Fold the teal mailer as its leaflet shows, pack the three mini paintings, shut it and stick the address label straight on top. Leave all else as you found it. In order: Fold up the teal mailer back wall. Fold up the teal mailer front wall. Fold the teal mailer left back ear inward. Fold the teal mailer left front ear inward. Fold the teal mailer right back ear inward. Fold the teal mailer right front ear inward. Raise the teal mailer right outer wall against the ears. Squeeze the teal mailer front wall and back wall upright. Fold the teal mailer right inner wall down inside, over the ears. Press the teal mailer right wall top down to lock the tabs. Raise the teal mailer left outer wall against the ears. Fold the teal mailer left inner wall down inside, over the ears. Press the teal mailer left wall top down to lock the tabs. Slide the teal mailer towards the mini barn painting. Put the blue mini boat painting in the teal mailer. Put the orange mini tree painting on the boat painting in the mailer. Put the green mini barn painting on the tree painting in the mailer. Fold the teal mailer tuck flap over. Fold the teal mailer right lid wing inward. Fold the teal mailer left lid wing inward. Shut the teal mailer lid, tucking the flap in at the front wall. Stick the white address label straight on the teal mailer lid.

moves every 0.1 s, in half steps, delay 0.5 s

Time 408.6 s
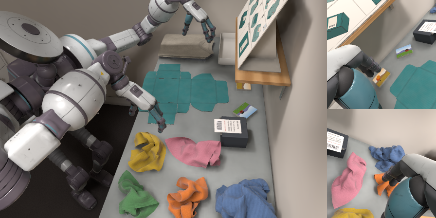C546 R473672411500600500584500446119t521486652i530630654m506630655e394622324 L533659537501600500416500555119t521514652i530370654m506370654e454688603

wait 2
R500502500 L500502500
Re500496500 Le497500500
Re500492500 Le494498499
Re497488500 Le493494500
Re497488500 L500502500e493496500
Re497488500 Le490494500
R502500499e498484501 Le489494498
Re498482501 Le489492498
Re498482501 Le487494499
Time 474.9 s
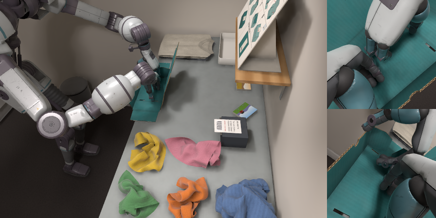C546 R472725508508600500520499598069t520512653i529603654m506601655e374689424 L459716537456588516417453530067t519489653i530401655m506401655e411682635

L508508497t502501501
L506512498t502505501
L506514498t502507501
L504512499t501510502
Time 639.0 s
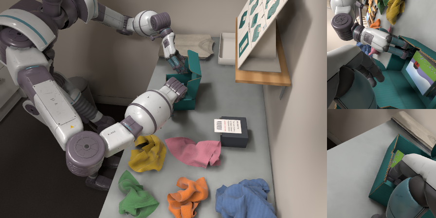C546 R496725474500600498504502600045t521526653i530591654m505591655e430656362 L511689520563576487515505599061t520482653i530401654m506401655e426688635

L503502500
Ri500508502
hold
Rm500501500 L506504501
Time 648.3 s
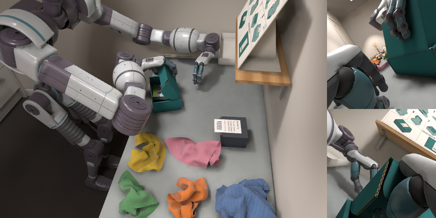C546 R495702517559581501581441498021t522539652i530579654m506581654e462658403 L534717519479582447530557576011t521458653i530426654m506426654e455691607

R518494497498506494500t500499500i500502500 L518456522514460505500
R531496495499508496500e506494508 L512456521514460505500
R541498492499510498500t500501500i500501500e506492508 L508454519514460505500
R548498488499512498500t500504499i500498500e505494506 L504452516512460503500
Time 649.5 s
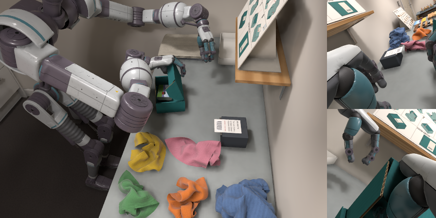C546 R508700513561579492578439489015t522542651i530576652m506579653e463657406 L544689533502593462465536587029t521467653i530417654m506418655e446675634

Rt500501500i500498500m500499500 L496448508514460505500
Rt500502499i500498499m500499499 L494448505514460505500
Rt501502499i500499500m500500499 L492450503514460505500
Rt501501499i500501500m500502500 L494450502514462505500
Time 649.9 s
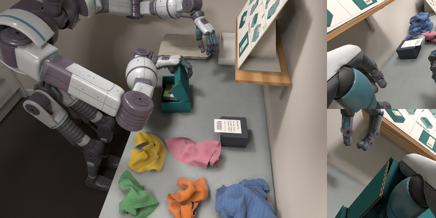C546 R517701511560579487577439483014t522543651i530576653m506578653e464658408 L545679537507596473442526577029t521467653i530417654m506418655e444665642

Rt500500499i500502500 L494452502514464505500
Rt500496500i500506500m500505500 L494460499512470506500
Rt500488502i500513501m500509501 L496470501510476503500
Rt500481502i500519501m500513501 L498482501507486503500
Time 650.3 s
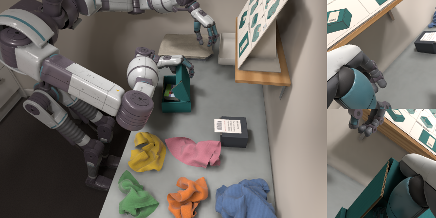C546 R518700511560579486577439482016t521540651i530575653m506578653e464658408 L544669539509598484422517560029t521467653i530417654m506418655e447659644

Rt500477501i500522500m500514501
Rt500476500i500522500m500513501 L500500500
Rt500478499i500520499m500512500 L500502500500500500500
Rt501480498i499518498m500511500
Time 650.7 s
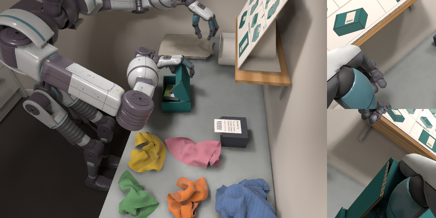C546 R518700511560579486577439482023t521538651i530580653m506582653e464658409 L543660539509599494410510541029t521467653i530417654m506418655e454656640

Rt501484498i499514498m500510500
Ri500501501
Rt500499501i501492502m500499500
Rt499513503i501486503m500495500
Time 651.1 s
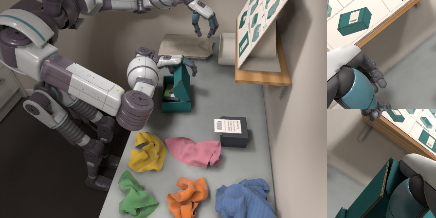C546 R518700511560579486577439482072t521510653i530607654m506599654e464658409 L542658540508600496408509538029t521467653i530417654m506418655e456655639

Rt499515503 L502502499
Rt500512502
Ri499497500 L500502500
Ri499497500m500499500
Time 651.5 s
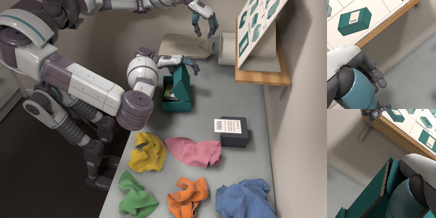C546 R518700511560579486577439482103t522492651i529620653m506610654e464658408 L542658540508600496408509537029t521467653i530417654m506418655e456655639

hold
Rt500503500i500498500m500499500
R496498498501496502500m500499500e501488492
R492490499502490506500m500498500
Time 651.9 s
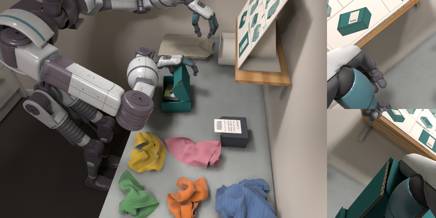C546 R518700511560579486577439482081t521505654i530608655m506605654e464658408 L542659539508600496408509537029t521467653i530417654m506418655e456655639

R483476497501482512500t500502500i500499500m500498500
R474466499501476519500t500501500
R469452498504476522500e493454449
R468444501504480526500i500504500m500504500e497452458
R471434501504488529500t500498499m500507500e503452473
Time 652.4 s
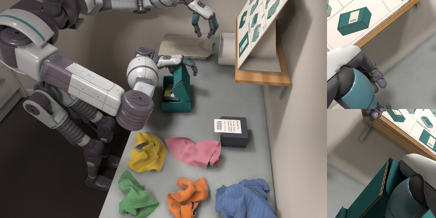C546 R518700511559580488578440483077t522508654i529605655m506604654e464657408 L542659540508600496408509537029t521467653i530417654m506418655e456655639

R475426503502494530500t500497499i500505499m500508500e508456487
R483432500501500526500m500505500e510460497
R491462501m500502500
R497490500499500506500
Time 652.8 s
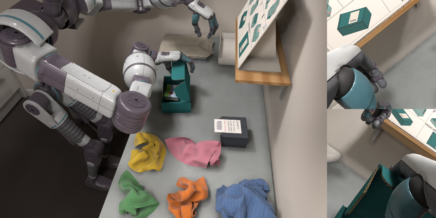C546 R512693511550587497587450495075t522509654i529605655m506602654e463651400 L542659539508600496408509537029t521467653i530417654m506418655e456655639

R500502500
hold
hold
R496474501500500507500
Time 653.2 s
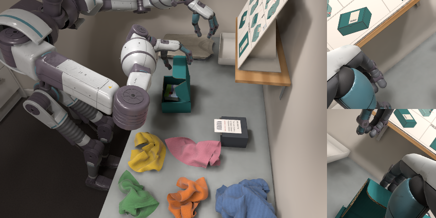C546 R507680511533594499594467497084t522506653i529610654m506610654e464642396 L542659540508600496408509537029t521467653i530417654m506418655e456655639

R490448500502500516500t500503500i500497500m500498500
R489428491501496522500t500507500i500493500m500495500e503458488
R486432478502490523500t500510500i500490500m500491500e494454467
R489444454502480520500t500511500i500489500m500490500e469462433
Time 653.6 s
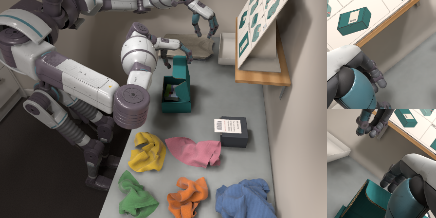C546 R507680511532595499595468498084t522506653i529610654m506610654e465641396 L542659540508600496408509537029t521467653i530417654m506418655e456655639

R491468433504472516500t500511500i500489500m500489500e441480397 L498500497
R495484415507466510500t500510500i500489500m500489500e414488377 L493496490
R495494407507462507500t499509500i500489500m500489500e399494373 L484496482
R494500406507460507500t499509500i500489500m500489500e390494377 L472494468501498502500
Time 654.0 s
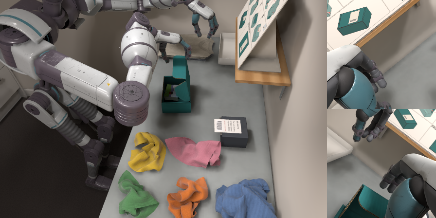C546 R505670510522598500598478499076t522510653i529605654m506607655e465637396 L542659540508600496408509537029t521467653i530417654m506418655e456655639

R497498406507460507500t500509500i500489500m500489500 L462492458501494502500
R498498405507460507500t500509500i500489500m500489500 L454490449503494500500
R498498405507460507500t500509500i500489500m500489500 L450490445503494500500
R498500405509460509500t500510500i500496500m500494500 L454494442501494502500
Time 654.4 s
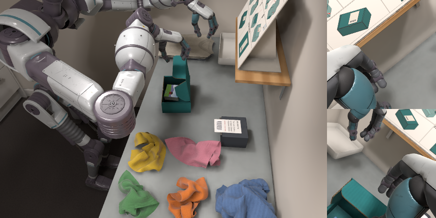C546 R503664497512599506598487518049t522523653i529592654m506593655e456631379 L541659539508600496408509537029t521467653i530417654m506418655e456655639

R498500408509460509500t500509500i500496500m500495500e408486441 L458498439501494502500
R500504414509462506500t501505499i500496499m500497499e424490456 L464506437501494502500
R501512426511462505500t500499500i500499500m500498500e438500468 L469508433501494502500
R501530447514462502500t500501500i501500500m500499500 L471514432501494502500
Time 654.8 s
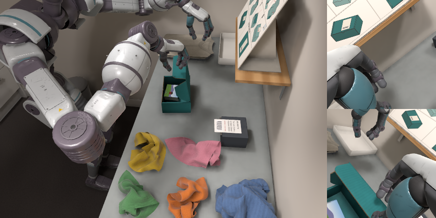C546 R502663479505599512589490544025t521533653i529578654m506579655e435629357 L534657530508600497407509535029t521467653i530417654m506418655e460657635

R508544470519464499500t500507498i500497499m500498499 L470510431501494502500
R507562490522466496500t500500501i500500501m500499500 L467514430501494502500
R510566500524468495500t500501500i500501500m500499500 L467512427501494502500e541512426
R509568506524468495500t501507498i500496498m500497499 L466514421501494502500e547482439
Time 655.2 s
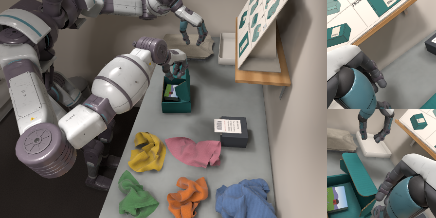C546 R501663462497598517575491566009t522543653i529572654m506573654e417626345 L526657518508600498405508530029t521467653i530417654m506418655e466660625

R509568506524468495500t500500501i500501500m500501500 L463514418501494502500e554450451
R509566506523468494500t500498501 L471508432501494502500e548440463
R508562504521472495500 L479508454e533452474
R506548505516478496500 L488504477498498501500e516476488
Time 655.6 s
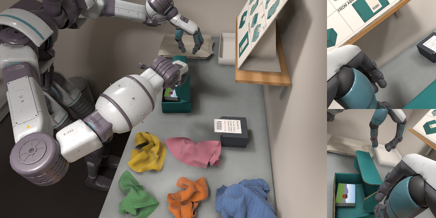C546 R502672457492596529556481580007t522544653i530571654m506572654e411633343 L519659504507600499404507526029t521467653i530417654m506418655e474665612

R505532504510484497500 L495502494e506492498
R502514503
hold
hold
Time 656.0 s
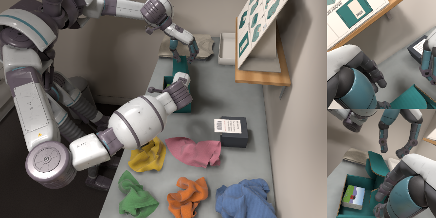C546 R504685459488590542537465586007t522545653i530572654m506572654e412647347 L513662490506600500403506522029t521467653i530417654m506418655e484658601

hold
hold
R501500504 L502506499
R500500510500502500500 L502514499
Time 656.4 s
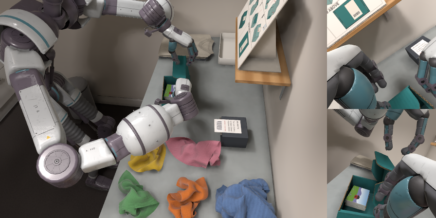C546 R504690460485587546529459587008t522544653i530572654m506572654e414655351 L512662488506600500403506521029t521467653i530417654m506418655e486655600

R500502520 L502524496501502502500
R500502524500504500500 L504532495501504502500
R500502527e507496503 L504538495
R499502526500504500500 L503538498500504503500
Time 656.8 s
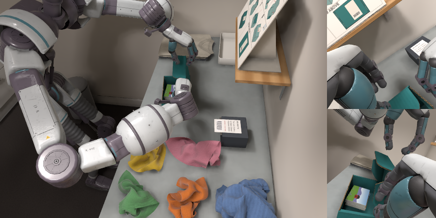C546 R504690460485588546529459587009t522544653i530572654m506572654e414655351 L512662488506600500403506522029t521467653i530417654m506418655e486655600

R496500522 L499536498499502506500
R494504519 L496534501500502507500
R492506516 L492534499499500508500
R489510513 L487534499500500510500
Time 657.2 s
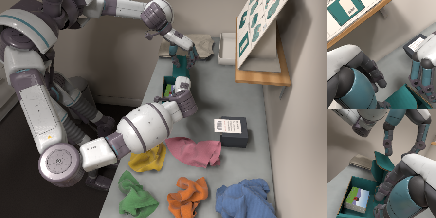C546 R504691464486588546530459586009t522544653i530572654m506572654e415656352 L513667487505600500403505523029t521467653i530417654m506418655e485657600

R487512509 L481532501501500509500
R486512508 L478530501500500507500
R485516506m500501501 L477530502t501499501e490510507
R484518504 L477530502
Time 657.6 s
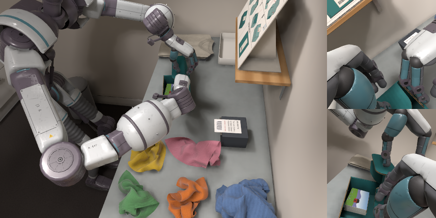C546 R503691468487588546532459586008t522544653i530572654m506572654e416655352 L512674487501600500403501525029t521467653i530417654m506418655e482660602

R484520504 L475528503499500496500i500501500
R485520503 L472530503500500490500t502499500
R484522502 L471530504500500483500t502498499
R486524501 L472530503500500476500i500502500
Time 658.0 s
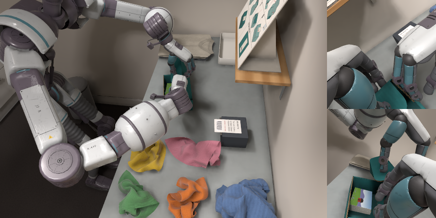C546 R501693470487587547531459586008t522544653i530572654m506571654e415656352 L508680487495600500403495525030t521467653i530416655m506418655e481663602

R487524499m500502500 L472530503499500474500
R490522500 L474528501499500474500t500497499
R493518500 L480524502500500480500t500496499
R496514501 L487518502499500486500t499496499
